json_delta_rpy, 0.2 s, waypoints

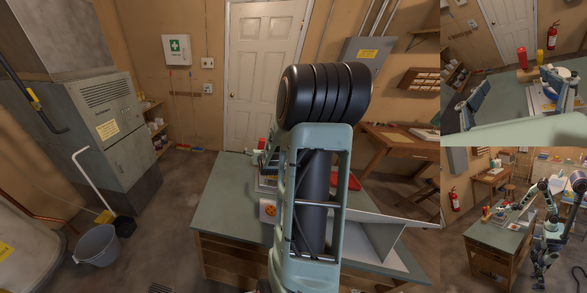R 627 -161 269, 88 -22 -41, -25 -97 0, 124. Base. Camera 8 124 741, 82 -10 -56, -12 -99 0

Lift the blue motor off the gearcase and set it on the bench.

{"arm": {"position": {"x": 0.2, "y": 0.1, "z": -0.1}, "rotation": {"roll": 0.0, "pitch": 0.0, "yaw": -0.1}}, "base": {"forward": -6.9, "left": -25.9, "turn_left": -1.1}}
